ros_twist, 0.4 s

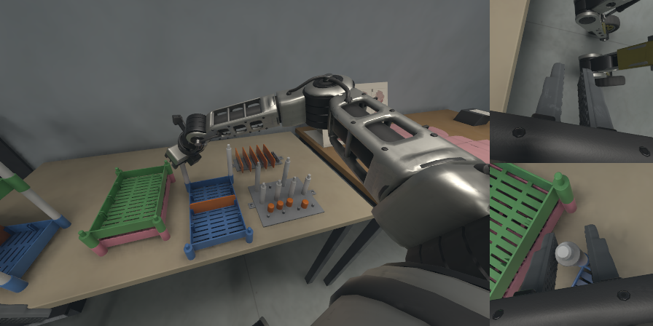R 614 -76 133, 58 27 -77, 42 -91 0, 28. L 298 190 156, -15 -55 -82, -96 27 0, 16. Base. Head -30 37. Camera 115 -44 470, 69 -40 -61, -50 -86 0

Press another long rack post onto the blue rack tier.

right_twist: {linear: {x: -0.046, y: -0.023, z: 0.049}, angular: {x: 0.01, y: 0.00, z: 0.00}}
right_gripper: {position: 0.028}
left_twist: {linear: {x: 0.000, y: 0.000, z: 0.000}, angular: {x: 0.00, y: 0.00, z: 0.00}}
left_gripper: {position: 0.016}
cmd_vel: {linear: {x: 0.000, y: 0.000}, angular: {z: 0.000}}
head: {pan: 0.00, tilt: 0.00}
